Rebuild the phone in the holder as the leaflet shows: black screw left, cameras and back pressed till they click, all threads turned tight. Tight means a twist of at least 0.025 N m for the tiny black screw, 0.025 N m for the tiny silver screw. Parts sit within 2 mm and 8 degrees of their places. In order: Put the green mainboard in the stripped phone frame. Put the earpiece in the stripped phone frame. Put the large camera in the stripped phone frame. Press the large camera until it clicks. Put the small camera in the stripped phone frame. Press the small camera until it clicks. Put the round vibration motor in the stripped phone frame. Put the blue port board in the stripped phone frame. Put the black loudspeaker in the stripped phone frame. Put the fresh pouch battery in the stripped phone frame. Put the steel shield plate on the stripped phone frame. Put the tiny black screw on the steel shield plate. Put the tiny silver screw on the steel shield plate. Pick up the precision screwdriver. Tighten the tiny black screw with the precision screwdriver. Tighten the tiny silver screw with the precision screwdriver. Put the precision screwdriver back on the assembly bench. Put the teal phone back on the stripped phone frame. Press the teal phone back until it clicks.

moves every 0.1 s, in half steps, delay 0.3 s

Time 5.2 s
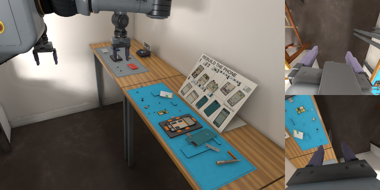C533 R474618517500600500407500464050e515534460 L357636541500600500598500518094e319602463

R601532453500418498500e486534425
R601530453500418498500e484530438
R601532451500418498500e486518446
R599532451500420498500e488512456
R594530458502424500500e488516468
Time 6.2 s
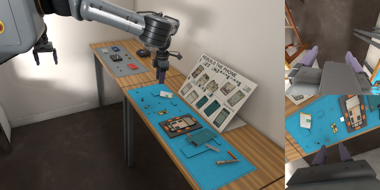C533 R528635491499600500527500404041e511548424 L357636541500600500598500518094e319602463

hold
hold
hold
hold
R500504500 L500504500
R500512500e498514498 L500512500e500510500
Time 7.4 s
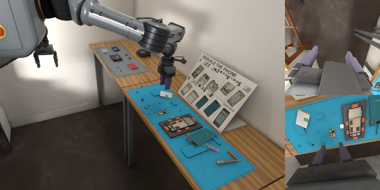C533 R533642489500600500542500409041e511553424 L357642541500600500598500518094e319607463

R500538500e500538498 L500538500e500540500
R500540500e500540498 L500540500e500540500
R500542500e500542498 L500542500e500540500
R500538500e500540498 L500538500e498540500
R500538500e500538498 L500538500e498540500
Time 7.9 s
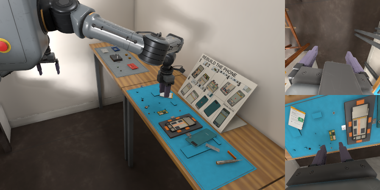C533 R533655489500600500542500409041e511565424 L357654541500600500598500518094e320619462

R500540500e500540498 L500538500e500540500
R500542500e500540498 L500542500e500540500
R500540500e500540498 L500540500e500540500
R500540500e500540498 L500540500e500540500
R500538500e500540498 L500540500e500540500
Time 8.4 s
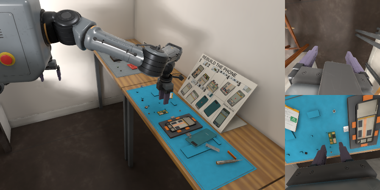C533 R533666489500600500542500409041e511577424 L357666541500600500598500518094e319630462

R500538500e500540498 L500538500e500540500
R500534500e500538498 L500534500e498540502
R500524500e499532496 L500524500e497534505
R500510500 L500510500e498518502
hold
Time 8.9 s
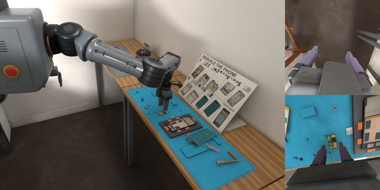C533 R533677489500600500542500409041e511588424 L357677541500600500598500518094e319641462

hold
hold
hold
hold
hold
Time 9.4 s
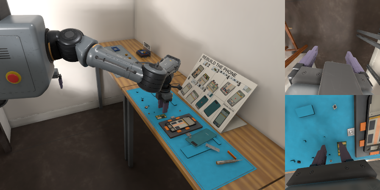C533 R533680489500600500542500409041e511592424 L357680541500600500598500518094e319646463

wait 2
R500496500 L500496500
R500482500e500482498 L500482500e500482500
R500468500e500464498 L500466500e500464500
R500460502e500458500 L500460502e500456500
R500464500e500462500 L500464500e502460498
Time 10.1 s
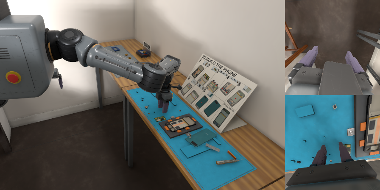C533 R533680489500600500542500409041e511592424 L357680541500600500598500518094e319646463

R500474500e500472498 L500474500e502472498
Re500488498
hold
hold
hold
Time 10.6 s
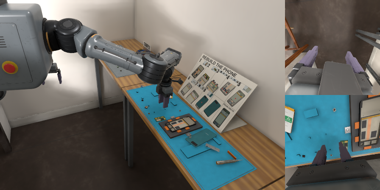C533 R533670489500600500542500409041e511582424 L357670541500600500598500518094e319636463

hold
R499498496500488500528
R496496491500472500500
R494502481500446500500
R493510473500422500500e486512470
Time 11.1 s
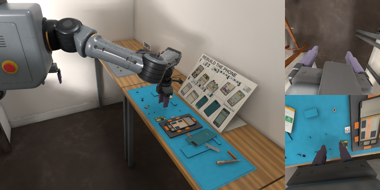C533 R533670489500600500543500410041e511582424 L357670541500600500598500518094e319636463

R492512469500412500500e484518468
R492512469500410500500e484512468
R494514469500408500500e484510470
R492516469500410500500e485510472
R491520471500416500500e485510474
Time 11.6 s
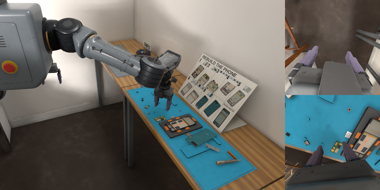C533 R531672483500600500589500454069e508583418 L357670541500600500598500518094e319636463

R493524475500426500500e486510478
R497528484500452500500e492508487
R499530494500478500500e495510497
R500520498500492500500e498506500
R500506500
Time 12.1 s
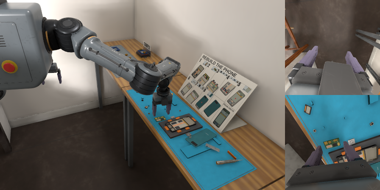C533 R530677475500600500596500528069e504586411 L357670541500600500598500518094e319636463

hold
hold
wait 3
R500508500
R498518500
R498518500
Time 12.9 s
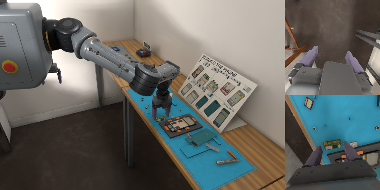C533 R530681475500600500594500534069e504587411 L357670541500600500598500518094e319636463

R500512500
R500508498
R500504500
R500502500
hold
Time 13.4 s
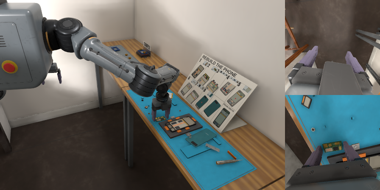C533 R529684475500600500594500534069e504589412 L357670541500600500598500518094e319636463

R500500500500500500497
hold
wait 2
R500500500500500500497
hold
R500500500500500500497
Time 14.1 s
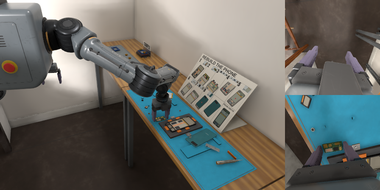C533 R529685475500600500594500534066e504589412 L357670541500600500598500518094e319636463

hold
R500500500500500500497
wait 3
R504478499500504500500
R512458498500512500500
R541464492500542500500
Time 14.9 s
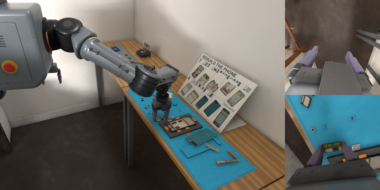C533 R529685475500600500594500534061e504589412 L357670541500600500598500518094e319636463

R569480487500574502500
R583488485500588502500
R587494486500592500500
R589498485500594498500
R587498486498592498500
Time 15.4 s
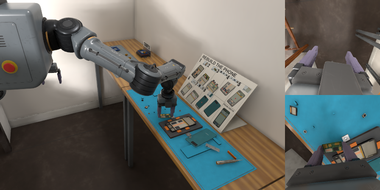C533 R538678473500600500600500503061e504587412 L357670541500600500598500518094e319636463

R581500487500584500500
R571502489500574498500
R549508491500552498500
R528512495500530498500
R512508498
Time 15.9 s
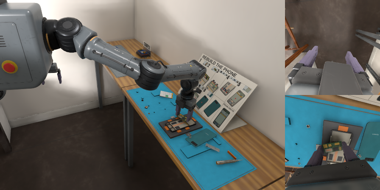C533 R562677469499600501566501425061e509588424 L357670541500600500598500518094e319636463

R504504499
hold
R500500500500500500500
hold
hold
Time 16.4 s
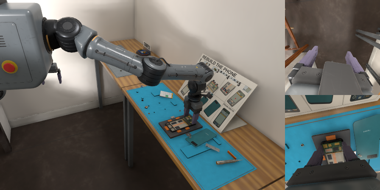C533 R569679468500600500544500410061e510588430 L357670541500600500598500518094e319636463

hold
R500504500
R500508500500502500500
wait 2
R502502502
hold
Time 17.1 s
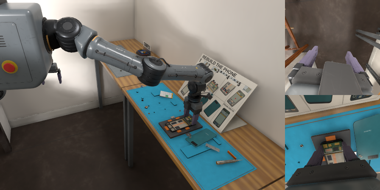C533 R569680467500600500543500410061e510589431 L357670541500600500598500518094e319636463

R500502500
R498502498
hold
R500502500
hold
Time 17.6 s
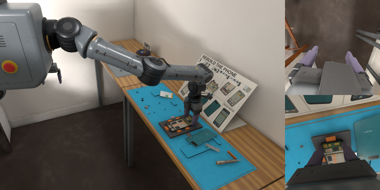C533 R569680468500600500543500410061e510589431 L357670541500600500598500518094e319636463

hold
R500502500500500500504
hold
R500500500
R500498500
R500496500
hold
